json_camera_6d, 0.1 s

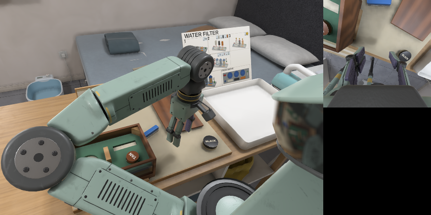R 62 81 643, -7 76 65, 68 -45 59, 64. Base. Camera 1458, 6 -76 -65
{"arm": {"position": [0.062, 0.081, 0.643], "rotation": [-0.735, -0.479, 0.480, 0.675, -0.446, 0.588], "gripper": 0.064}, "base": [0.000, 0.000, 0.000]}

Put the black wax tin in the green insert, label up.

{"arm": {"position": [0.107, 0.081, 0.670], "rotation": [-0.791, -0.438, 0.427, 0.608, -0.486, 0.627], "gripper": 0.064}, "base": [0.000, 0.000, 0.000]}
